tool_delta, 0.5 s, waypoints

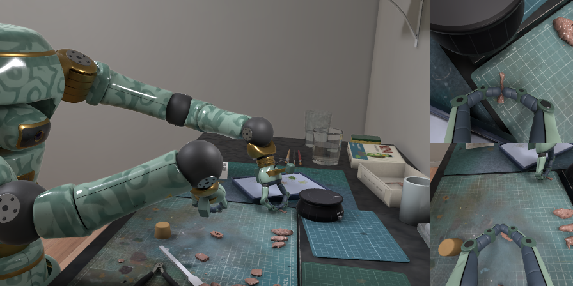R 3 286 669, 12 69 71, 99 0 -16, 0, tips 0 -5 96, 0 2 97. L 143 340 791, 28 90 -34, -77 -1 -64, 0, tips 0 6 84, 0 -5 85. Camera 1081, 1 24 97, 100 -2 0

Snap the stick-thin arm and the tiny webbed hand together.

R500500500t500504498i500493497 L499500501500500500514t500506500i500492500
